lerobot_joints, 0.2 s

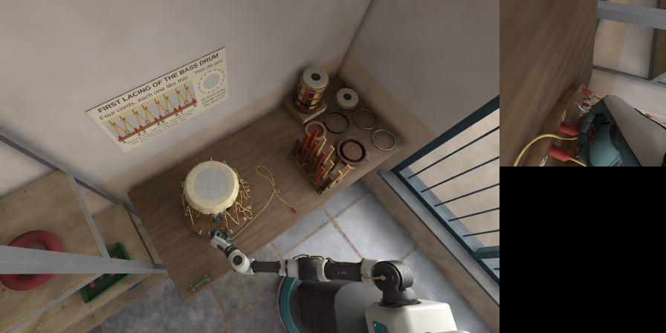R joints 38 7 37 -71 -44 22, 625 -446 59, -5 -88 -47, 100 -6 0, 0, tips 17 37 107, 20 48 108, 6 45 63, -10 43 56, -22 42 51. Torso joints 317. Base. Camera 530 -230 1405, -6 -38 -92, -100 7 3
{"j1.pos": 37.9, "j2.pos": 7.4, "j3.pos": 36.5, "j4.pos": -70.7, "j5.pos": -43.8, "j6.pos": 22.1, "grip.pos": 0, "thumb_x.pos": 17.1, "thumb_y.pos": 36.9, "thumb_z.pos": 106.6, "index_x.pos": 19.6, "index_y.pos": 48.1, "index_z.pos": 107.7, "middle_x.pos": 6.5, "middle_y.pos": 44.9, "middle_z.pos": 62.6, "ring_x.pos": -10.1, "ring_y.pos": 43.2, "ring_z.pos": 55.8, "little_x.pos": -21.8, "little_y.pos": 41.6, "little_z.pos": 50.6, "t1.pos": 317.3, "forward.pos": 0.0, "left.pos": 0.0, "turn_left.pos": 0.0}

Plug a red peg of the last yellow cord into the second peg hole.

{"j1.pos": 38.0, "j2.pos": 7.4, "j3.pos": 36.2, "j4.pos": -71.0, "j5.pos": -43.7, "j6.pos": 22.4, "grip.pos": 0, "thumb_x.pos": 19.8, "thumb_y.pos": 55.7, "thumb_z.pos": 93.6, "index_x.pos": 23.5, "index_y.pos": 32.7, "index_z.pos": 93.2, "middle_x.pos": 6.5, "middle_y.pos": 44.9, "middle_z.pos": 63.6, "ring_x.pos": -10.2, "ring_y.pos": 42.9, "ring_z.pos": 56.7, "little_x.pos": -21.4, "little_y.pos": 41.6, "little_z.pos": 50.5, "t1.pos": 317.3, "forward.pos": 0.1, "left.pos": -0.1, "turn_left.pos": 0.0}
